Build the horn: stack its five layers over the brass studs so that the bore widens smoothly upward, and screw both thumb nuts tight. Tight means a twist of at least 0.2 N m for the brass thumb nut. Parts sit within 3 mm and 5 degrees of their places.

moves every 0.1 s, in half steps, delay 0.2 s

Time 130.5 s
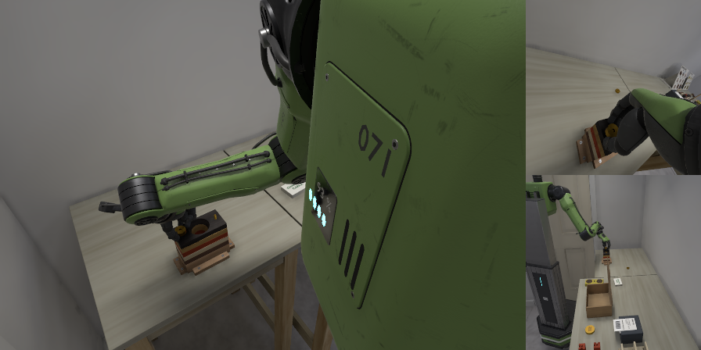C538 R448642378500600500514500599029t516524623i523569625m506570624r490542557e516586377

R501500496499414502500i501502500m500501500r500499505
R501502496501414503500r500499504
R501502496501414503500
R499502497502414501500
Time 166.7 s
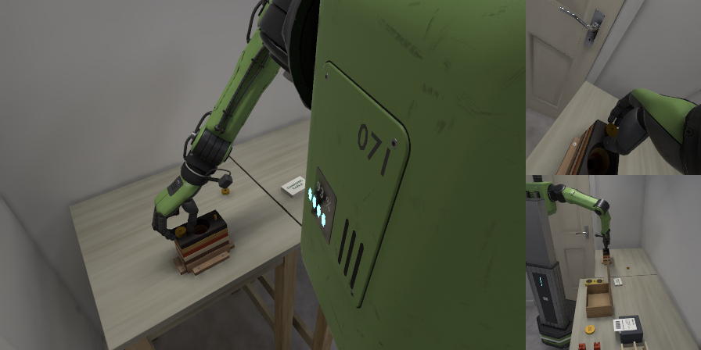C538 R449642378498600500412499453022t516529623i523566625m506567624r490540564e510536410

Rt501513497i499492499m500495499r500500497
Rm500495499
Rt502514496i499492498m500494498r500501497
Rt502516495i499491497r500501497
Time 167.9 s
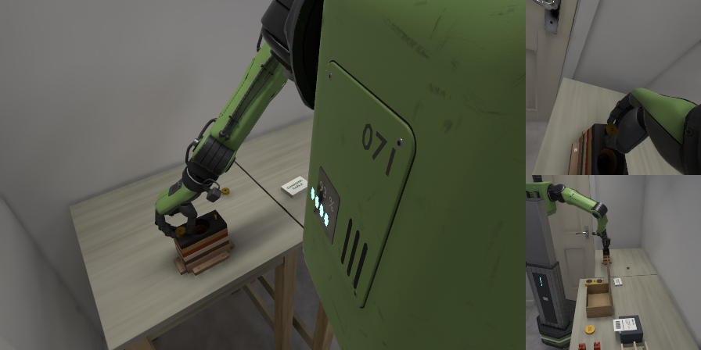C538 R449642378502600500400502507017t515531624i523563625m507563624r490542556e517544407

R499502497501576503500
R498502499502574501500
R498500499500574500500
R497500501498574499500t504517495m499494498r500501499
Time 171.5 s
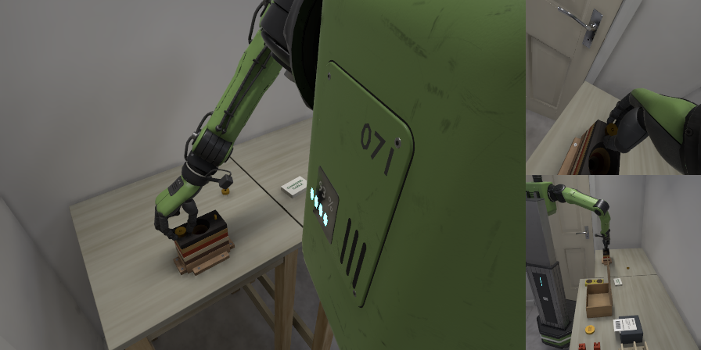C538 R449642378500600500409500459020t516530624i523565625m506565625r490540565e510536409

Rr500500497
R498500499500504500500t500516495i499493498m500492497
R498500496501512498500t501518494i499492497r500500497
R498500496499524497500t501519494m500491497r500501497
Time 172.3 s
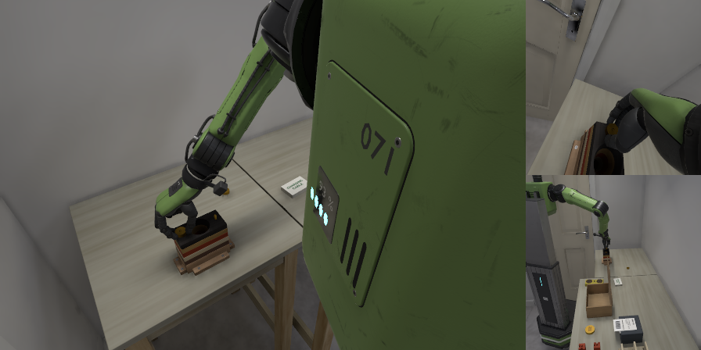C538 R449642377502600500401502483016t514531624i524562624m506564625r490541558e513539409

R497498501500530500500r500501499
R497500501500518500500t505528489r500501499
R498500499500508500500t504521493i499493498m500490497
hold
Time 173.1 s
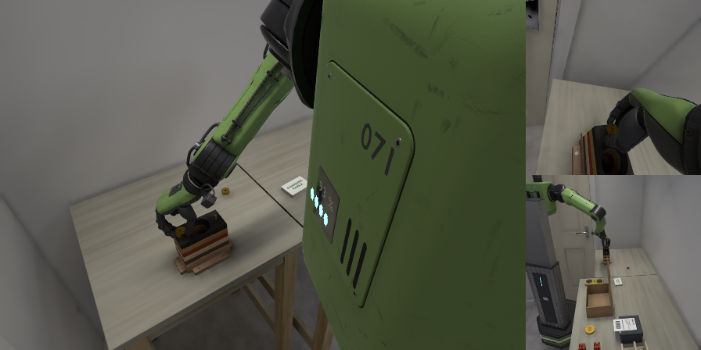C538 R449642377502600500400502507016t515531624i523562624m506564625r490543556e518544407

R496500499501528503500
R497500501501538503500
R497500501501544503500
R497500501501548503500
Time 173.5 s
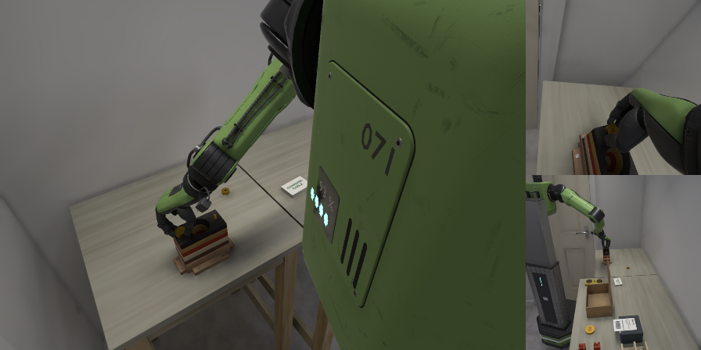C538 R448642377501600500403501525016t514532624i523562624m506564625r490543556e522550405

R497500501500548500500t505525490i499492497m500488495
R497500501500548500500t506528489i498490497m499487495
R497500501500548500500
R496500502500548500500
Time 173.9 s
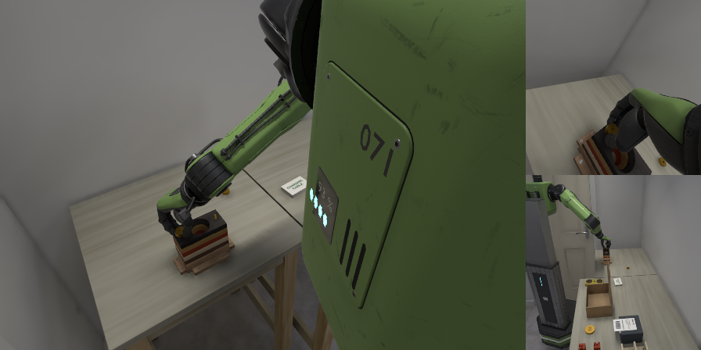C538 R448642377500600500419500558016t514532624i524562624m506564625r490543556e527562398

R496500502498548499500
R496500502498548499500
R496500502499546497500
R498500503499546497500
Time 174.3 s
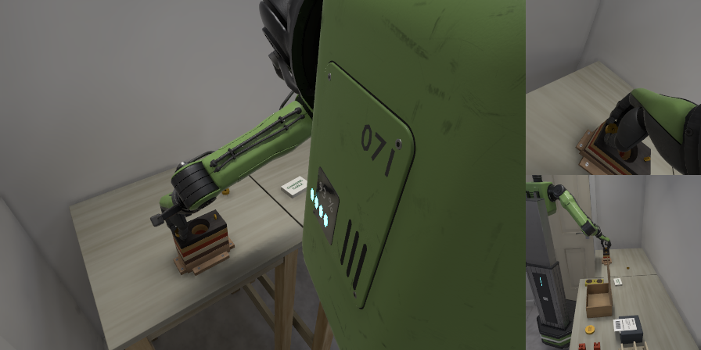C538 R448642377500600499445501583016t516532624i523563625m505564625r490543556e526573390

R498500503500542500500
R499500502500534500500t503527489
R499500502500520500500
R499500502500508500500
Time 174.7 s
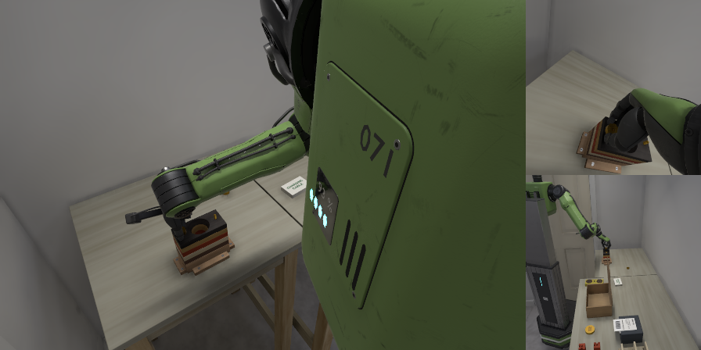C538 R448642378501600498473502596016t516532624i523563625m505564625r490543556e522580383

Rt503524491i499490497m501488495
Rt503526489i499489496m501487494
hold
R500500500500506500500t502519493i499493498m500490496
R500500500500518500500t501518494i499494498m499491497
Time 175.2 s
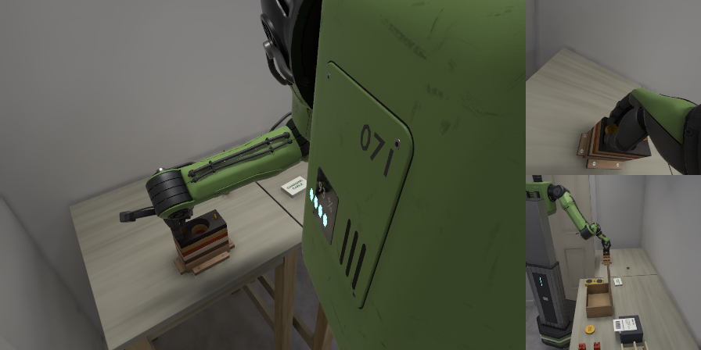C538 R448642378500600498476502597016t516532624i523562624m507564625r490543556e522581382

R502500501500532500500
R502500501501544498500t503520493i499493498m499490496
R502500501503546499500t504524491i499492497m500489495
R500500500503538499500t502521493i499492498m500489496
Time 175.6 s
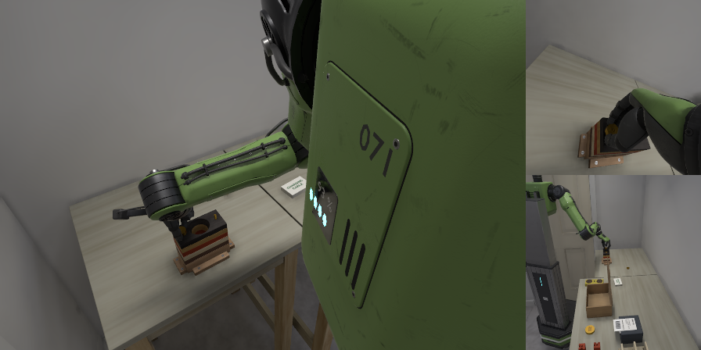C538 R448642378500600499498501600013t515534624i523561624m506563625r490543556e518585378

R502500501503524499500t502521492
Rt504525490i498491497m499486494
R502500501500502500500t505527489i498490496
Rt505525490i498491497
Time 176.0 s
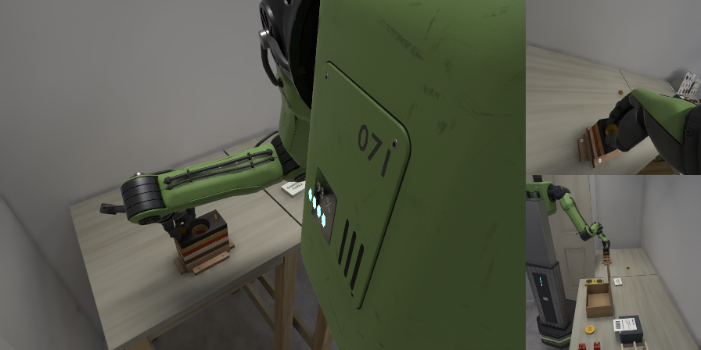C538 R448642378500600500517500598015t514533624i524561625m506565625r490543556e514587375

Rt504524490m500486494
Rt504523492i499492498m500488495
R503500499500504500500t502512497i499496499m500494498
R503500499500508500500t500501500i500500499m499500500
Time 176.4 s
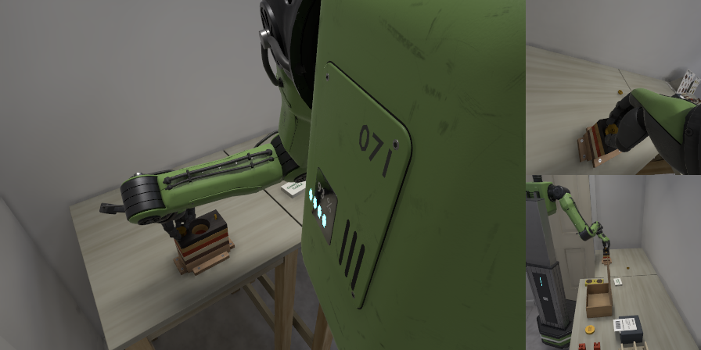C538 R448642378500600500518500598016t514532624i524561625m506565625r490543556e514587375

R502500501500510500500t500499500i500502500m499501500
R503500499503512499500t500498500i500503500m500502500
R503500499503512499500t501497499i500504500m500504499
R500500500502512501500t501491499i500509500m500508499r500499503
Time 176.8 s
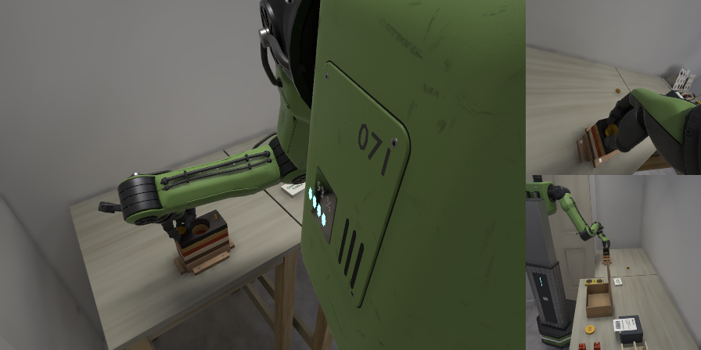C538 R448642378500600501525499597020t514529625i524564625m505566626r490543556e513588374

R498500499502512501500i499510501m500505500r500499505
R500500500500508500500t501495500i500505500r500499505
R500500500498492499500i500501500m501500500r500499506
R501498498496472499500i500499500r500499505
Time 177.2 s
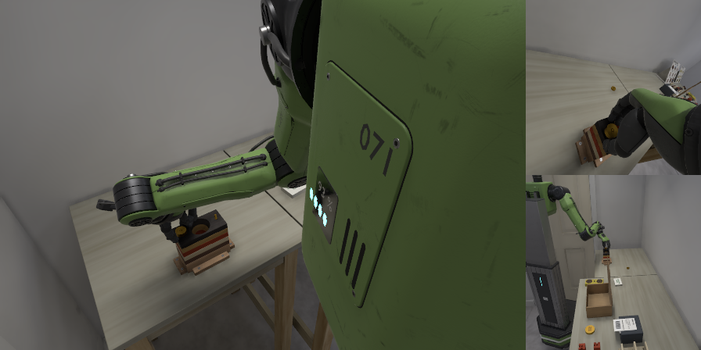C538 R448642378500600502533498594037t515521624i524573625m506573625r490542560e511589372

R503498499496450499500r500499504
R502498501494428501500
R501500498497416501500
R502500497499412502500
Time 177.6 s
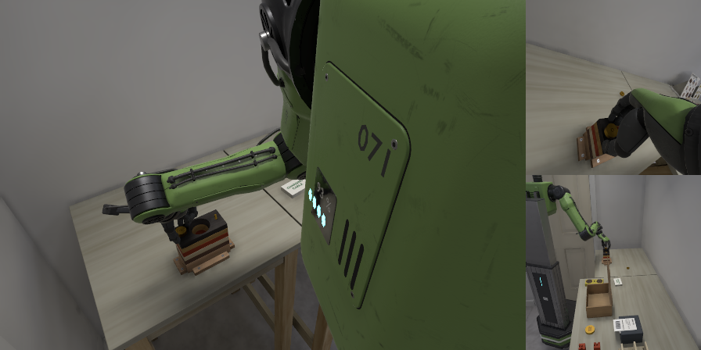C538 R448642378500600499497501600036t515521624i524572625m507572625r490541565e518584379

R501500496501412503500
R501502496502414501500
R502502497502414501500
R501500498499412502500
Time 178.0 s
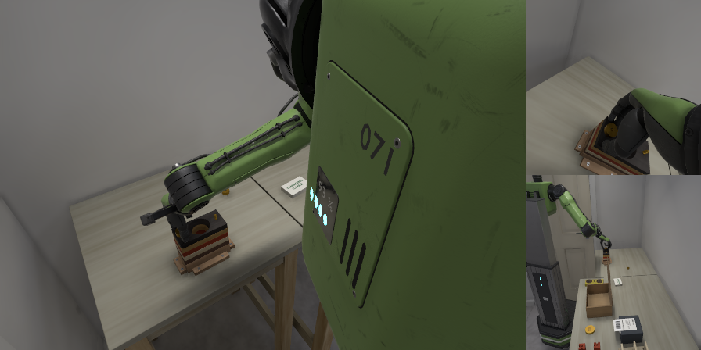C538 R449642378501600500436501577036t515521624i524572625m507573625r490540566e527570392

R500500500498412499500t500502500i500499500m500499500
R500500500499412497500t501510499i500495499m500495499r500500498
R498500499499412494500t500503500i500498500m500498500r500499500
R497500501498414496500t501511498i499494499m500494499r500500498
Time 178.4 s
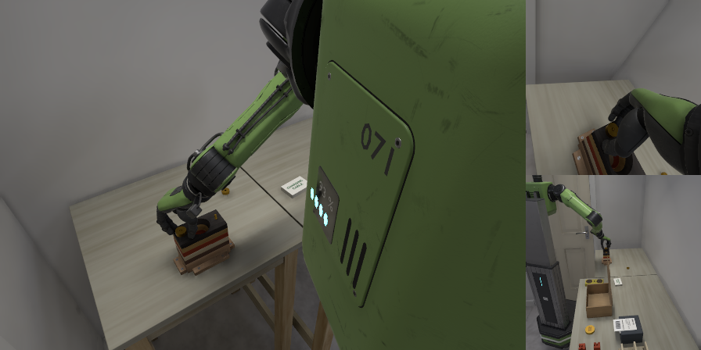C538 R449642377502600501402502520031t515524624i524571625m507571625r490540565e521548406

R498498503497426501500t500499500i500501500m499500500r500500501
R499498502498446503500t500505499i500498499m500497499r500501499
R502498501497466505500t499495501i501495501m500497501r500500502
R502500501498484503500i500492501m500497501
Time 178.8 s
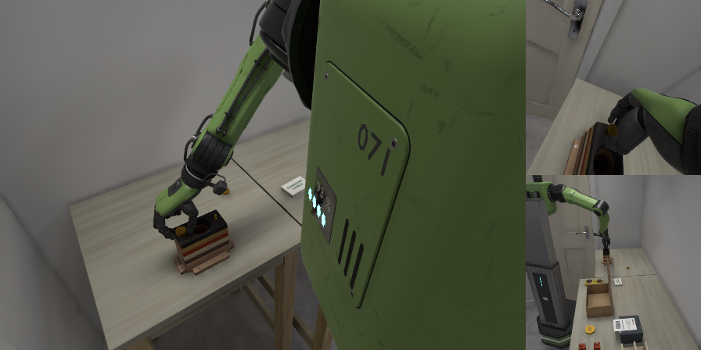C538 R449642378502600501406502465025t516528623i523568624m506568624r490540565e510536409

Ri500498501m500502501
Rt499501501i499500500m500499500
Rt500513497i499495498m500494498r500500498
Rt502524493i499489496m499488496r500500497
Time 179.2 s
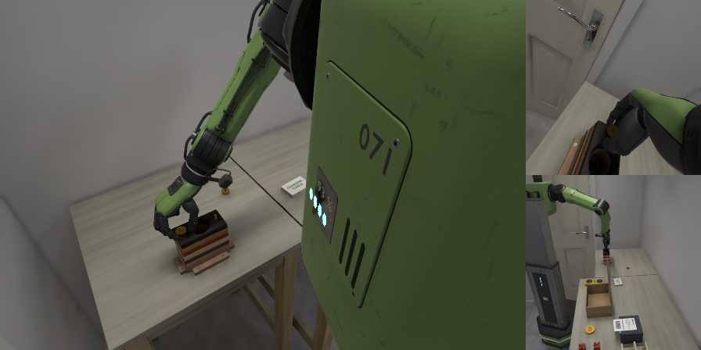C538 R449642378500600500409500459025t515525624i524564626m506567625r490540566e510536410

Rt503526490i498487495m499487494r500500497
R501500498500506500500t502521493i498490496m500489495r500500497
R499500497501514498500t503523492i498487496m500487495r500500497
R497500498501526498500t503525491m500486495r500500497
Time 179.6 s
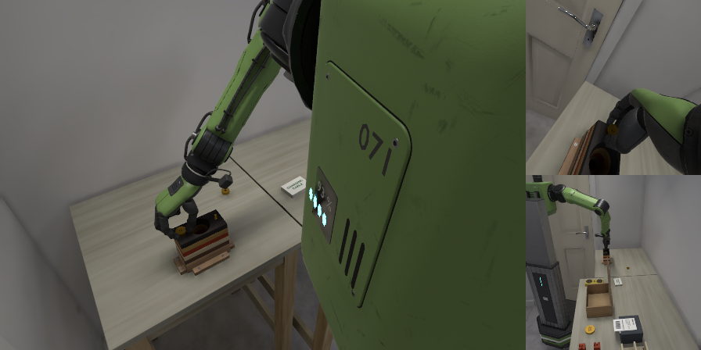C538 R449642378500600500408500460016t515531623i523561624m506564624r490540563e510536409

R498500499502536497500t504526490i498487496r500500497
R498500499502542497500r500501497
R498500499501542498500t506526490m499486494r500501497
R500500500500538500500
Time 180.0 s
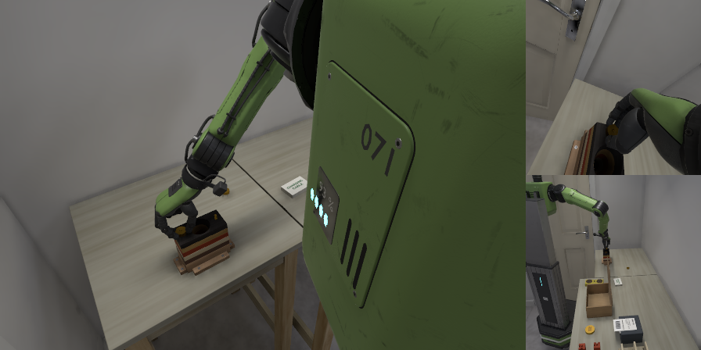C538 R449642377502600501401503484016t513530624i524560625m506563625r490541559e513539409

R500500500500528500500
R499500502500518500500t507525490i498490496m500487494r500501499
hold
hold
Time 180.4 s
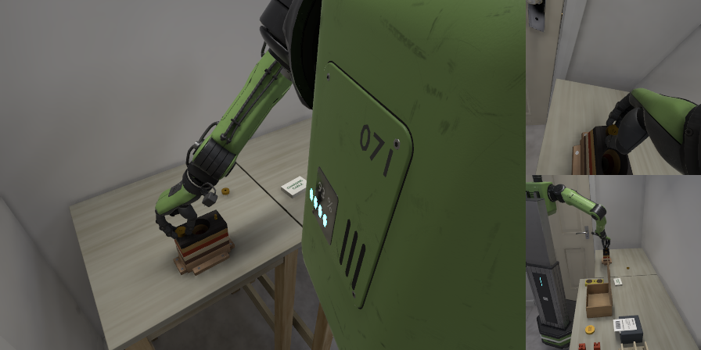C538 R448642377502600500400502506016t513530623i524559625m506564625r490542557e517544407

Rt502524491i497489496m500484493r500501500
Rt502525490i497488496m500483493
R502500501500506500500
R502500501502516501500
R502502501502526501500t501524491i498489496
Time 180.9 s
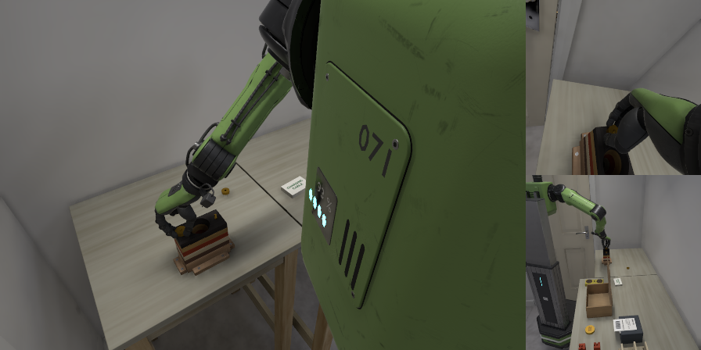C538 R448642377502600500400502507013t517532623i523558625m507564625r490543556e518544407

R503502502499536502500t501523492i498491497m498484494
R502500504499538502500t502522492
R502502504500530500500t503520493i499493497m498485494
R502502504500520500500t504518494i499493497m500486494
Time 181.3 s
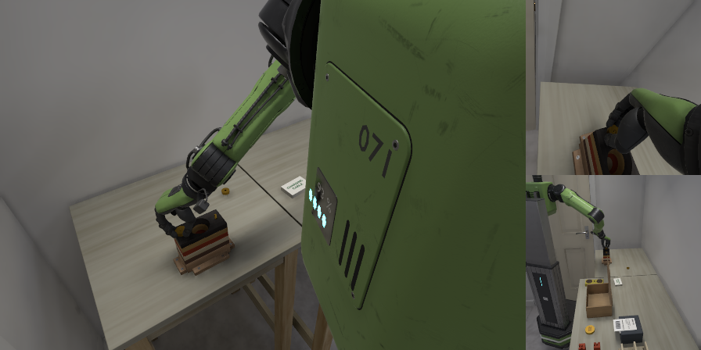C538 R448642377501600499404501528013t515532623i523557625m507565626r490543556e523551404

R504502505t504516495i499494498m500486494
Ri499495498
Rt503516495
hold
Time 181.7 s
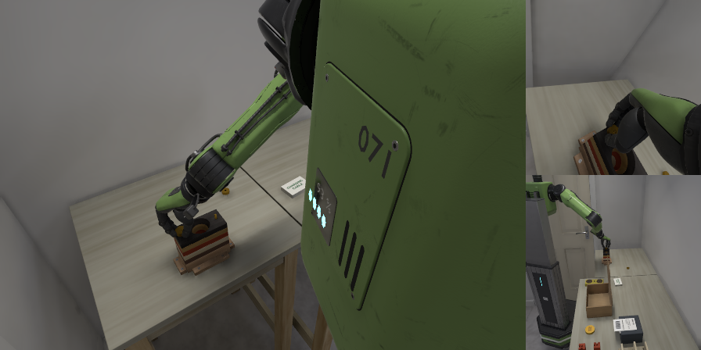C538 R448642377500600499408500539014t515532623i524557625m507564626r490543556e524554403

R504502505501508498500t503517495m499486494
R504502505501518498500t504519494i498494498m499485494
R506502506500526500500i498493498
R504502505500530500500m499484494
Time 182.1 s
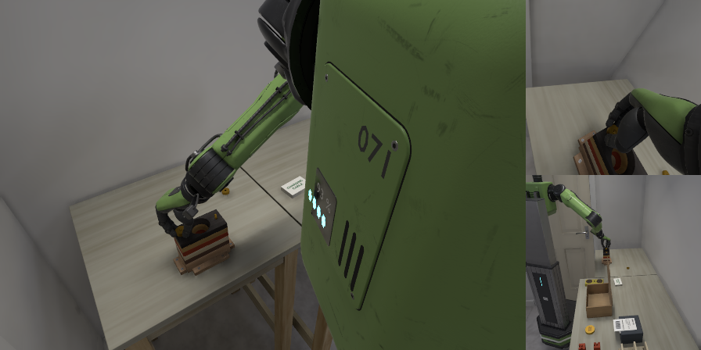C538 R448642377500600500409500542014t515532624i524557624m507564626r490543556e525556401

R504504505501522498500
R504504505501510498500t503518494i498494497
Rt504517495i498494498m498486494
Rt504516495i498495498m498487494
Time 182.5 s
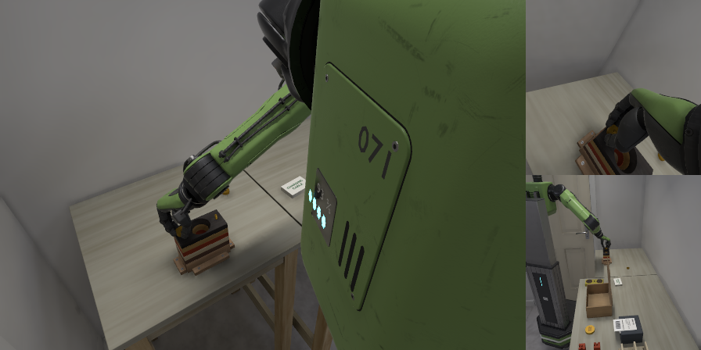C538 R448642377500600500418500557014t515532624i524557625m507564626r490543556e526561398

Rt502514496i499496499m499487494
Rt501513496m500488495
R504502505500506500500t501506498i500498499m500494498
R504502505500512500500t500501500i499500500m499499500
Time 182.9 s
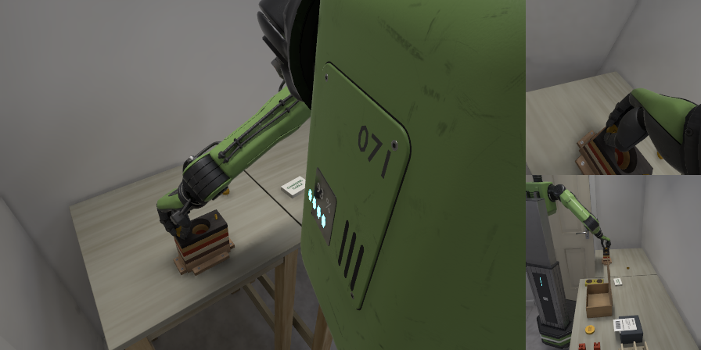C538 R448642377500600500418500557012t517533624i523557625m506563625r490543556e526561398

R504502505501518498500t500500499i499501500m499501500
R504502505501520498500t500499500i499502500m500502500
R503500502500520500500t500496500i500504500m500504500
R502500501500522500500t499489501i501514500m500511500r500498504
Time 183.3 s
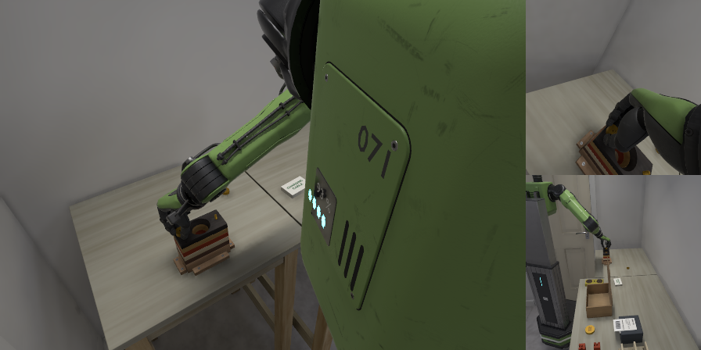C538 R448642377500600500424500565016t517531624i524560625m506565626r490543556e527565396

R500500500500518500500t499491500i500514499m500509499r500499505
R498500499500512500500t499493500i500510500m500505499r500499505
R498498499500508500500i500503500m500501500r500499505
R498494499r500499505
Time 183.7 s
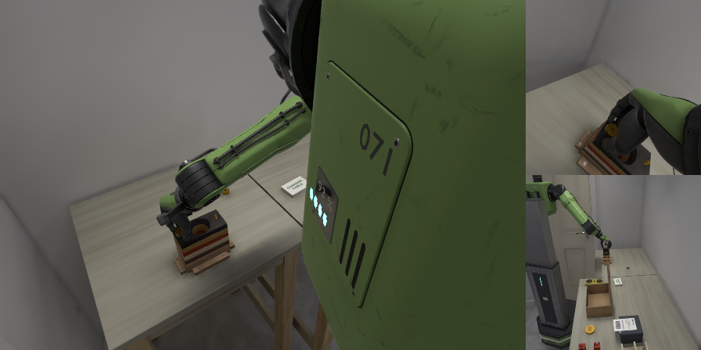C538 R448642378500600499434501575037t516521624i524573625m506575625r490542560e527569393

R498484499502500501500
R500476500503500502500
R503470499504498501500
R503464499507494500500
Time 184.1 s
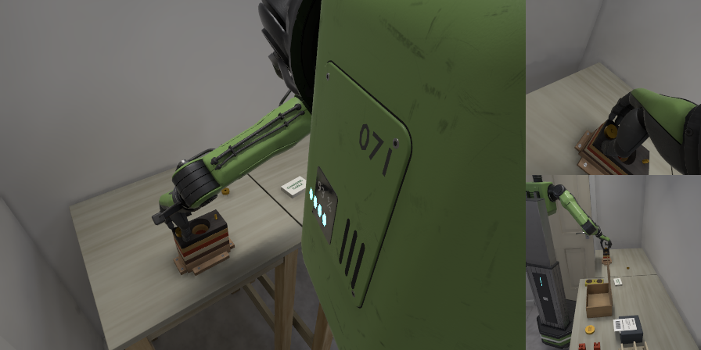C538 R448640378499600500436500576040t515519624i524575625m506575625r490541566e526567394

R501470498
R501486498503498499500
hold
hold
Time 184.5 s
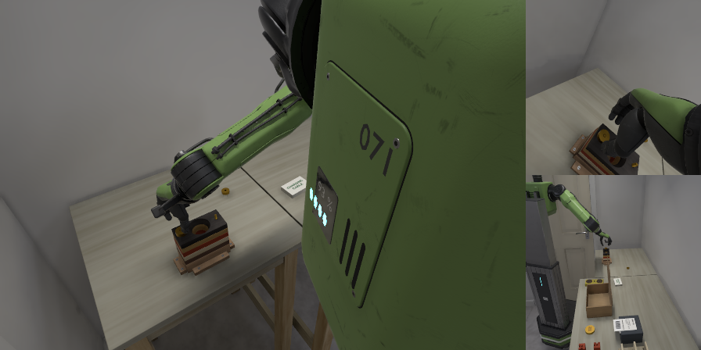C538 R448633378499600504434496575040t515519624i524574625m506575625r490541566e524563398

hold
B500500495
B500500481
R502500501 B500500463
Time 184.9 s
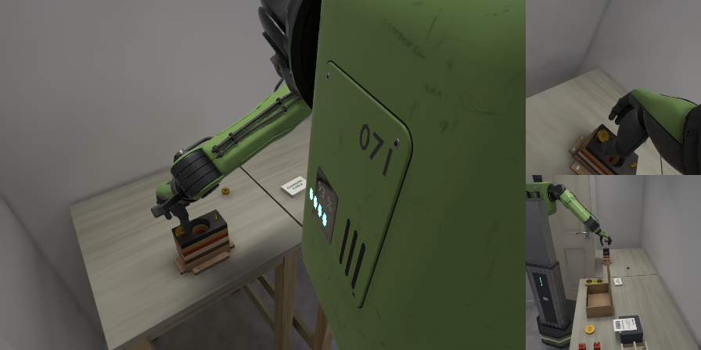C538 R449633378499600505434496575040t515519624i524574625m506575625r490541566e525563398

B500500448
R503500502 B500500439
B500500438
B500500444
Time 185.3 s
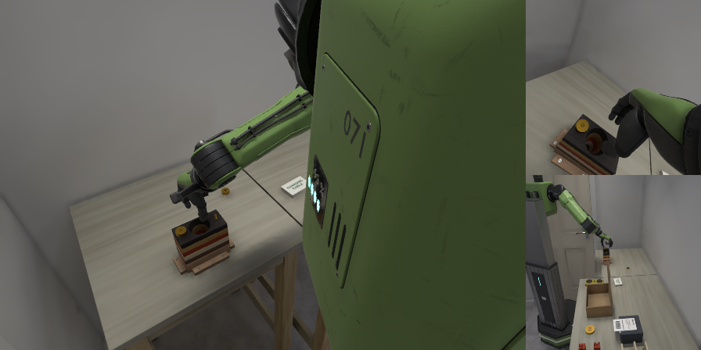C538 R463633390500600505445496584040t515519624i524574625m506575625r490541566e541563399

B500500456
B500500473
B500500490
R496498499
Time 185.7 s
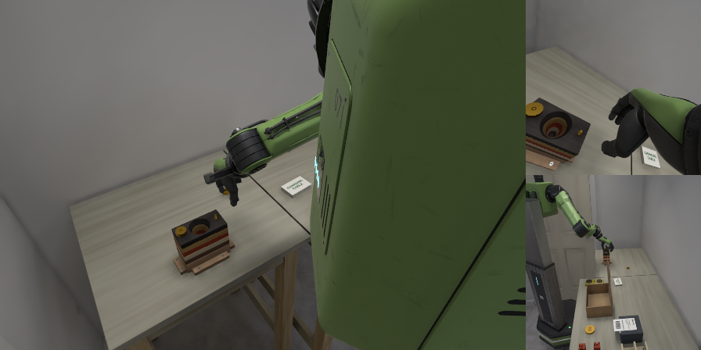C538 R478633400500600504457496590040t515519624i524574625m506575625r490541566e556563398

hold
hold
hold
hold
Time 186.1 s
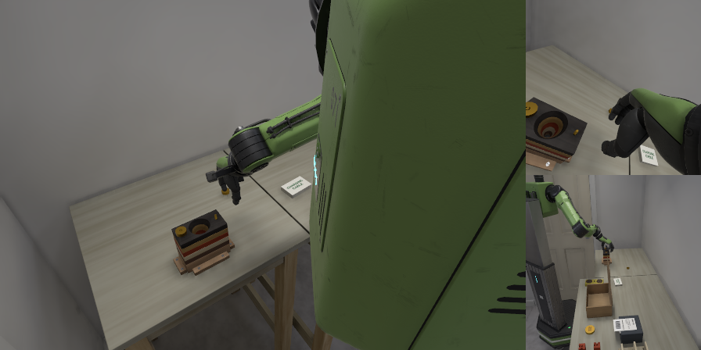C538 R477633400501600505457496590040t515519624i524574625m506575625r490541566e556563398

R494506520503506499500t500498500i500502500m500502500
R485514545506512502500
R475522570508518503500
R470524588511524502500
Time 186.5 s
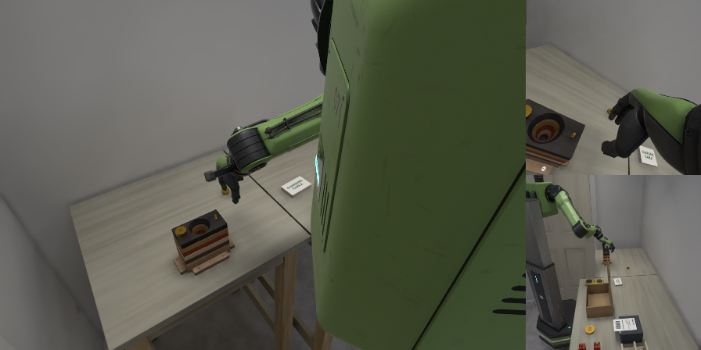C538 R476635405500600507461494592043t515518624i524576625m506576625r490541566e554565397

R469524597511526502500
R471524601508528503500
R474528600506530502500
R476534597503530502500
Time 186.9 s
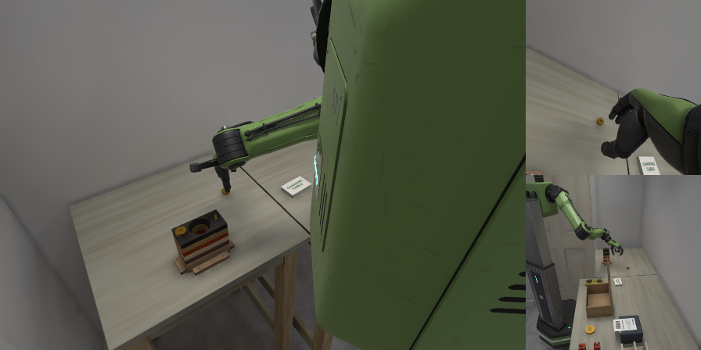C538 R470641425501599513480488597044t515517624i524576625m506577625r490541566e545572395

R485550581498532503500
R495564559492532504500
R500558533491524503500
R503542517493516503500
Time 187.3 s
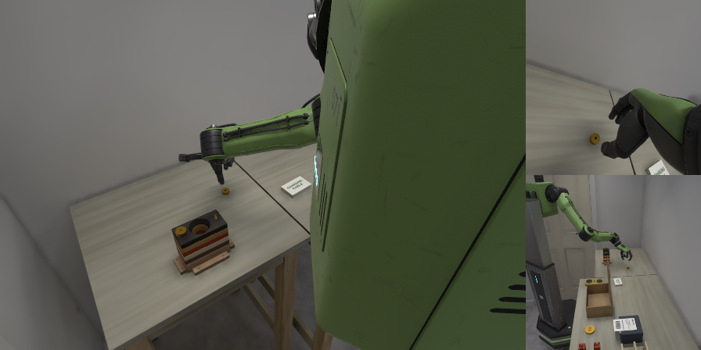C538 R466653442502599510504490599044t515517624i524576625m506577625r490541566e530580390

R503522507
R502506501499504502500
R502498501
hold
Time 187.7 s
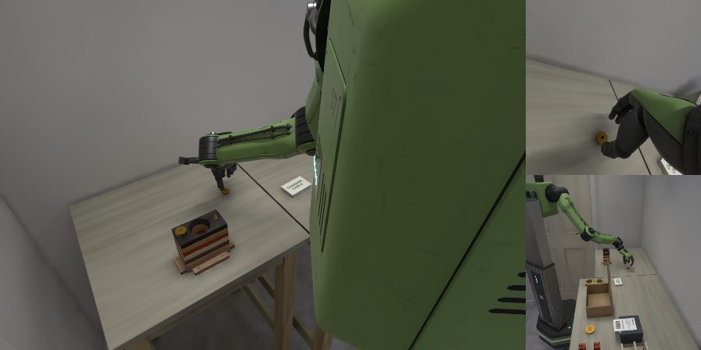C538 R466659444502600506512494599044t515517624i524576625m506577625r490541566e525582388

hold
hold
R500508500498498499500t500502500m500499500
R500520500497498501500t500508499i499497500m500496499r500500499
R500532500494500501500t500502500i500499500m500499500r500499500
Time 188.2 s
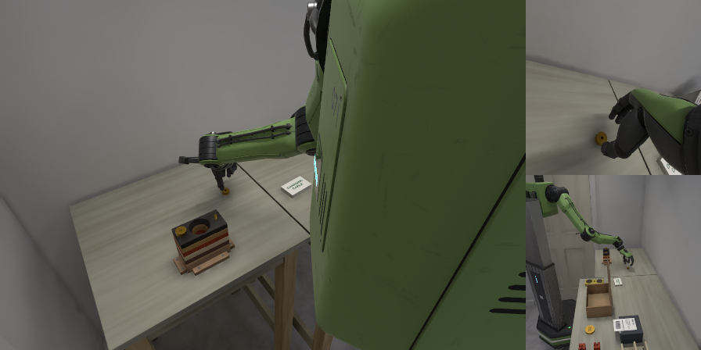C538 R466660444502600506511494599043t515518624i524576625m506576625r490541566e524582388

R500536500494500501500t500508499i499496500m500496499r500500499
R500532500494500501500t500499500i500498500m500499500r500500501
R500522500t500504500i500498500m500497500r500501500
R500514500497500501500t499496501m500500501r500500501
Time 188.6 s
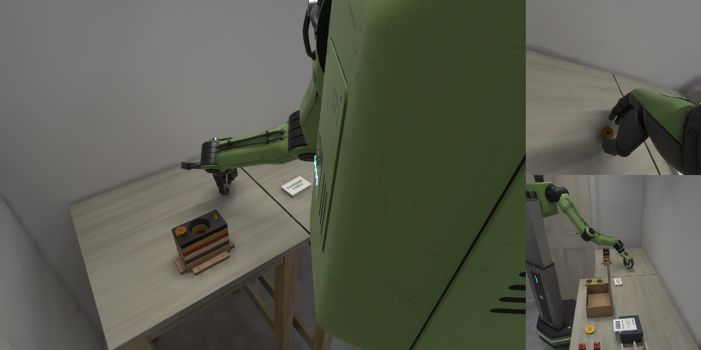C538 R466667444501600502511498599033t516524624i523573625m506573625r490540565e520584385

R502510501
Rm500501500
Rt500499500
R501500498t500499500
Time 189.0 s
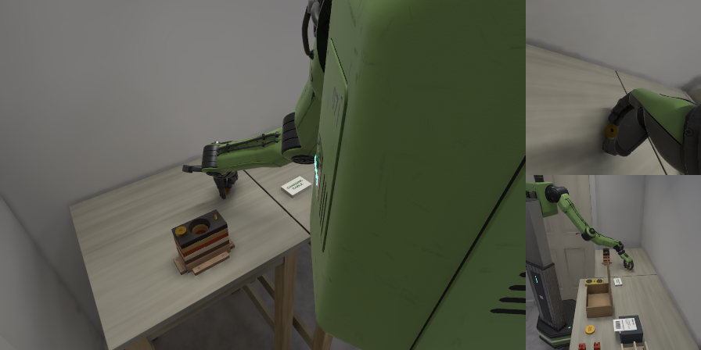C538 R466669444501600501511499599036t515522624i524572625m506573625r490540566e518584385

Rt500509500i500493500m500491500
Rt500502500i500499500m500499500
Rt501508499i500497500m500497499r500500499
Rt501515496i499494499m500494498r500500497
Rt502520495i499490498m500490497
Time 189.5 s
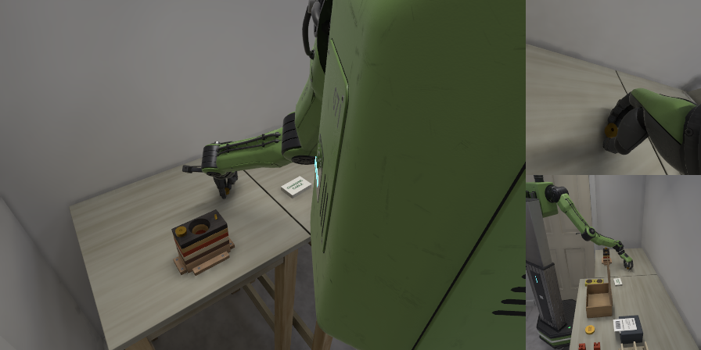C538 R466669444501600500511499599029t515525624i524569625m506569625r490540566e518584384

Rr500500497
Ri499493498m500493498r500500497
Rt501514496i499492498m500492498
Rr500500497
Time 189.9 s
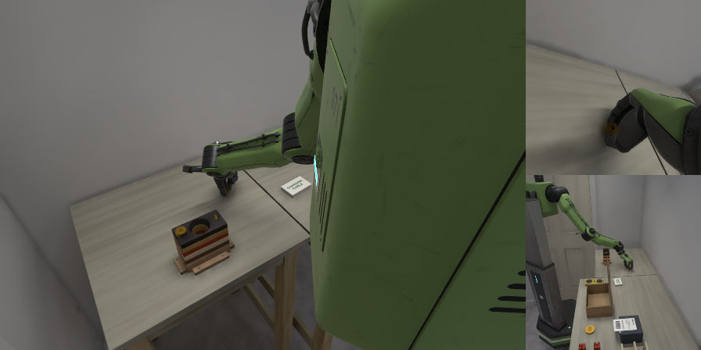C538 R466669444501600500511499599018t516533623i523566625m506566624r490541562e518584384

Rt501515495m499492497
Rr500501497
hold
Rt501509497i500495499m500495498r500501498
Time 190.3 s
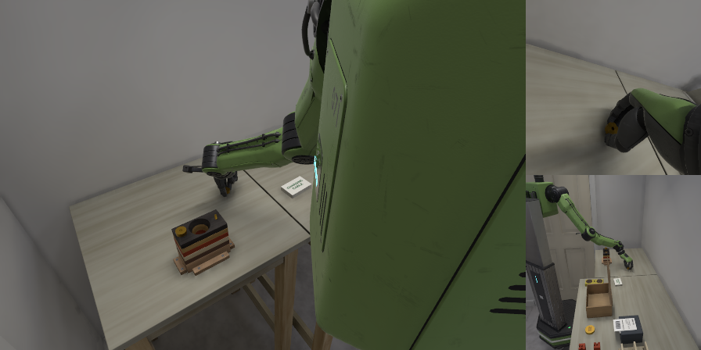C538 R466669444501600501511499599018t516532623i523565625m506565625r490541559e518584384

R500494500502500501500r500501498
R499482502503498499500i499495499
R497468501506496499500r500501499
R497450498508490498500
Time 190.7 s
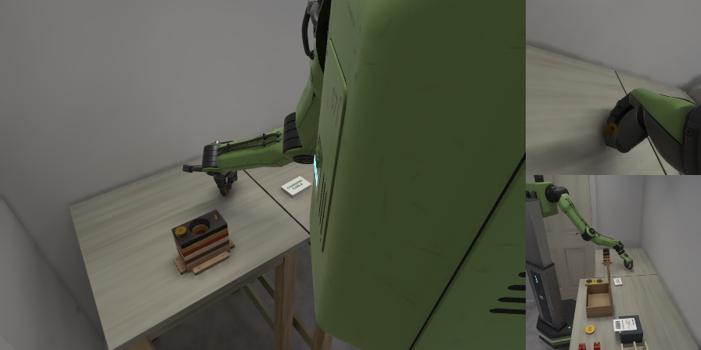C538 R466667445501600502511498599018t516532623i524565625m506565625r490542556e520584385

R497440498511482498500
R496438495513474499500t500511497m500494498
R497440486512468501500t501513496i499494498
R501450477510466499500t501515496i499493498m500493498
